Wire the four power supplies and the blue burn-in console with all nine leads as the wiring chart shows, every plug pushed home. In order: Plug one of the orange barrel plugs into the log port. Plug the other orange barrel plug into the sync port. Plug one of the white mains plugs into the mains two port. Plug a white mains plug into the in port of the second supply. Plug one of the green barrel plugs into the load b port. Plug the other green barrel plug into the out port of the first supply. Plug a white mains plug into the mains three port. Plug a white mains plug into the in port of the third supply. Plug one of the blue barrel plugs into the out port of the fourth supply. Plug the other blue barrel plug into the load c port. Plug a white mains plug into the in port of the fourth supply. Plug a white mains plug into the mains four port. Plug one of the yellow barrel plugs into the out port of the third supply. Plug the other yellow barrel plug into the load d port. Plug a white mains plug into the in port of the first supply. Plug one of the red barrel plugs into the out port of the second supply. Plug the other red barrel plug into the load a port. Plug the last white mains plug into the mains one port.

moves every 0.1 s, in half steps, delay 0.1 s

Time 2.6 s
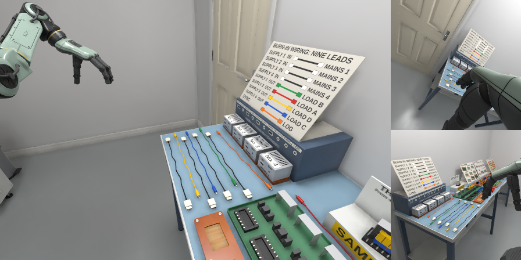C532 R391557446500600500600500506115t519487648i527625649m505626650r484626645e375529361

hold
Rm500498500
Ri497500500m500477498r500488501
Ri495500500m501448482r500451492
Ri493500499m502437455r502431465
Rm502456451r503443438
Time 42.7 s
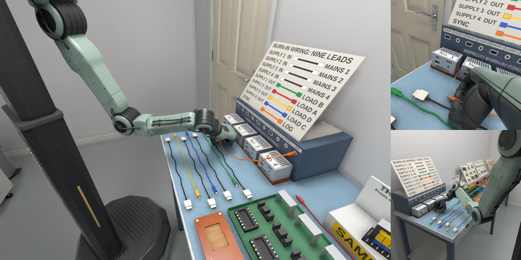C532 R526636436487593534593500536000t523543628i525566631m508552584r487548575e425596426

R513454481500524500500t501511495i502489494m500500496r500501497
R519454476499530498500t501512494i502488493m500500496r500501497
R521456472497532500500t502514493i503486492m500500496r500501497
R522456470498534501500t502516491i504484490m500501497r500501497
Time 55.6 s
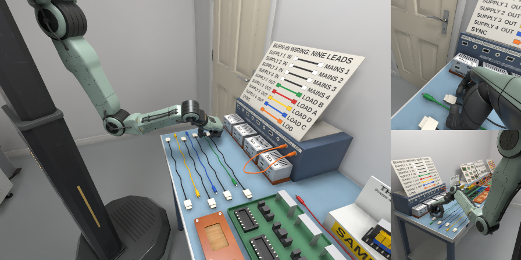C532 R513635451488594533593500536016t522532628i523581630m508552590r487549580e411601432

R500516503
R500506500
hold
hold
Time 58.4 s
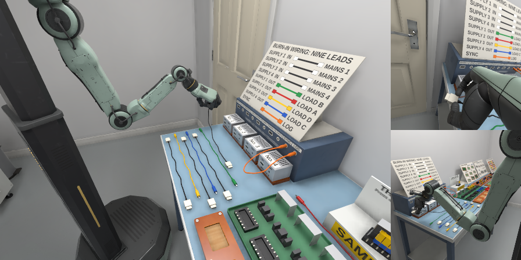C532 R517610484512594533595499468007t522537629i524574631m508554575r487551567e409601445

R522456458501536502500
R526466451500536500500
R531474447498536501500
R534482444498536501500
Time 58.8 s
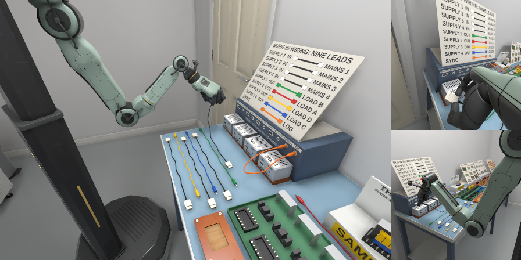C532 R523601474521593529582500443007t522537629i524574631m508554575r487551567e417599448

R535486446498536501500
R537490447500536500500
R541500452500536500500
R543510458497536500500
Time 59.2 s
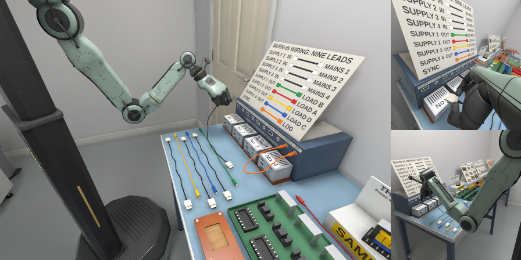C532 R531598462528593523563500422007t522537629i524574631m508554575r487551567e425596449

R545518464497536500500
R548526470500534500500
R550532475500532500500
R547534481499526498500
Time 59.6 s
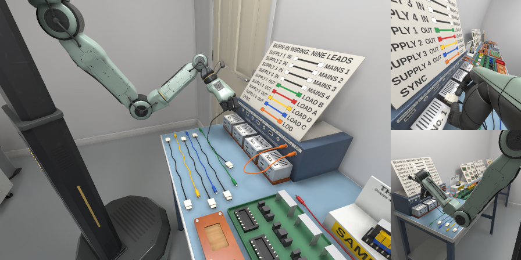C532 R542603454532594515540500408007t522537629i524574631m508554575r487551567e433592451

R540532492499516498500
R531528500500508500500
R517516501
R503506500
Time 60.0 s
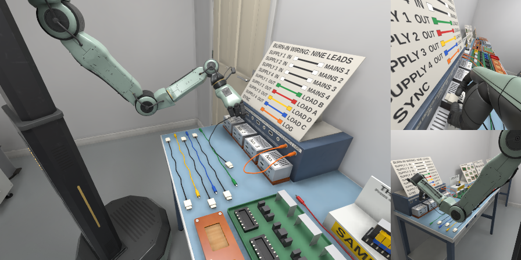C532 R550609452534594510529500404007t522537629i524574631m508554575r487551567e440588452

hold
hold
R507500505499504498500
R515500508497506497500
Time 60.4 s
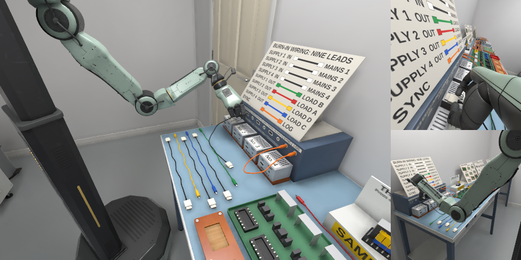C532 R550610452534593510529500404007t522537629i524574631m508554575r487551567e440588452

R516498507
R511498504
R508498501
R507500502
